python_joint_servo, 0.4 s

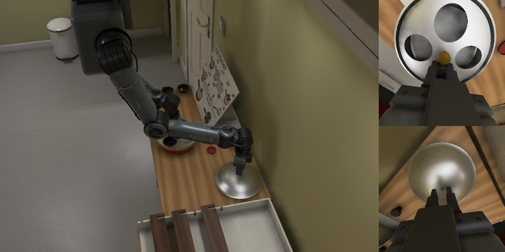R joints 15 4 13 67 -2 -83 19, 504 -352 78, 0 0 -100, -51 -86 -1, 24. L joints -3 -1 -59 86 32 -85 72, 251 -63 71, 0 0 -100, 70 -71 0, 26. Torso joints 778. Base. Camera 65 -1381 1428, 14 70 -70, 98 -21 -1
right.servo_j([0.264, 0.062, 0.225, 1.176, -0.041, -1.443, 0.337])
right.gripper.move(0.024)
left.servo_j([-0.045, -0.019, -1.032, 1.495, 0.562, -1.479, 1.248])
left.gripper.move(0.026)
torso.move(0.778)
base.move(0.000, 0.000, 0.000)

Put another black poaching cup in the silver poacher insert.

right.servo_j([0.263, 0.061, 0.225, 1.177, -0.041, -1.444, 0.337])
left.servo_j([0.006, 0.110, -1.104, 1.747, 0.586, -1.667, 1.221])
left.gripper.move(0.030)
